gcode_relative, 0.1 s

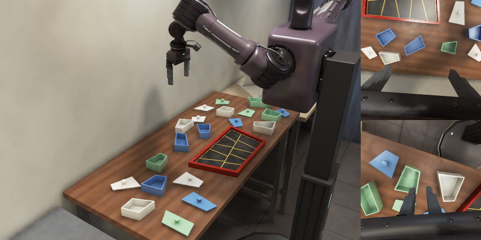R 220 -407 1019, 0 1 -100, -38 92 0, 20. L 501 100 1216, 0 0 -100, 0 100 0, 110. Base. Camera -284 1244 1739, 50 -73 -46, -83 -56 -1

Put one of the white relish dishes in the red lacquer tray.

T1 G91 G1 X4.8 Y17.6 Z-18.5 A-0.1 B-0.2 C1.8 S19.7
T2 G91 G1 X0.7 Y0.1 Z-0.3
